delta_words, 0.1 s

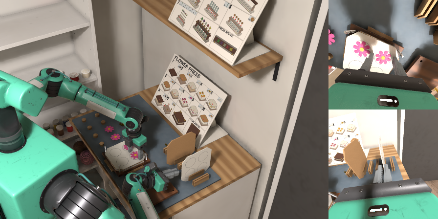R 50 1259 1100, 81 26 53, 55 0 -83, 6. L -126 1312 1260, 0 100 0, 73 0 -68, 56. Base. Camera 1366, 0 64 77, 100 0 0

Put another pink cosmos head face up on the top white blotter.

R right 0 open 2 L tipaway 0 open 1 B500500500
